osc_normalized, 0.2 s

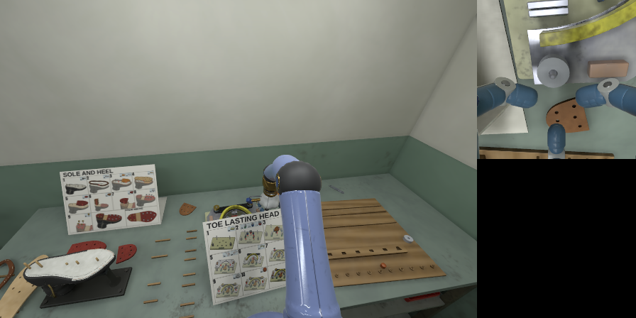R 588 -91 92, -1 0 -100, 86 -51 -1, 40, tips 0 -28 132, 24 14 132, -24 14 132. Base. Camera 27 138 806, 82 -14 -56, -16 -99 0

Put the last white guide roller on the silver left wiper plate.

[-0.001, -0.002, -0.001, 0.000, 0.000, 0.000, 0.44, 0.000, 0.000, 0.000, 0.000, 0.000, 0.000, 0.000, 0.000, 0.000, 0.003, -0.218, 0.000]
